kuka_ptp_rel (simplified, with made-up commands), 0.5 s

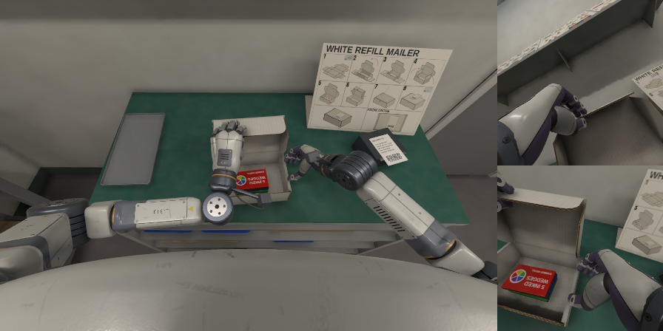R joints 4 41 -30 119 32 -53 54, 451 -130 888, -3 50 -86, 100 0 -4, 50, tips 15 14 124, 21 79 125, 4 80 125, -13 80 121, -27 82 109. L joints 33 31 -86 117 -65 -78 101, 489 20 1022, 87 -19 -45, -46 -4 -88, 5, tips 15 -36 125, 21 -55 126, 4 -57 125, -14 -57 124, -28 -54 109. Torso joints 790. Base. Head 0 60. Camera 114 0 1485, 50 0 -86, 0 -100 0

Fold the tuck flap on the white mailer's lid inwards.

R: PTP_REL {A1 -0.10, A2 0.02, A3 0.03, A4 0.12, A5 -0.10, A6 0.01, A7 0.05}
R: GRIP(49.7)
L: PTP_REL {A1 2.16, A2 -1.22, A3 5.15, A4 11.67, A5 20.65, A6 -6.72, A7 -12.81}
L: GRIP(52.5)
L: SET_thumb({thumb_x -0.2, thumb_y 21.1, thumb_z 0.0})
L: SET_index({index_x 0.0, index_y -25.0, index_z -1.0})
L: SET_middle({middle_x -0.1, middle_y -21.0, middle_z 0.1})
L: SET_ring({ring_x 1.7, ring_y -21.6, ring_z -2.9})
L: SET_little({little_x 0.2, little_y -23.5, little_z 0.2})
